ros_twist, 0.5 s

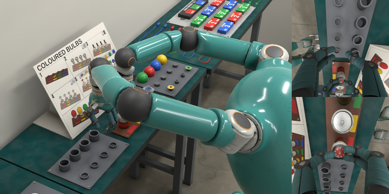R 537 77 65, 2 1 -100, -99 -10 -2, 18, tips 0 -20 130, 12 15 131, -12 15 131. L 531 234 107, -1 0 -100, 100 -2 -1, 26, tips 0 22 146, 12 -21 147, -12 -21 146. Base. Camera -173 1337 1143, 36 -74 -57, -89 -45 2

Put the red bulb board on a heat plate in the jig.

right_twist: {linear: {x: 0.000, y: 0.000, z: -0.004}, angular: {x: 0.00, y: 0.00, z: 0.00}}
right_gripper: {position: 0.025}
right_thumb: {thumb_x: 0.000, thumb_y: -0.015, thumb_z: 0.004}
right_index: {index_x: 0.000, index_y: 0.014, index_z: 0.003}
right_middle: {middle_x: 0.000, middle_y: 0.015, middle_z: 0.003}
left_twist: {linear: {x: 0.000, y: 0.000, z: 0.000}, angular: {x: 0.00, y: 0.00, z: 0.00}}
left_gripper: {position: 0.026}
left_thumb: {thumb_x: 0.000, thumb_y: 0.000, thumb_z: 0.000}
left_index: {index_x: 0.000, index_y: 0.000, index_z: 0.000}
left_middle: {middle_x: 0.000, middle_y: 0.000, middle_z: 0.000}
cmd_vel: {linear: {x: 0.000, y: 0.000}, angular: {z: 0.000}}
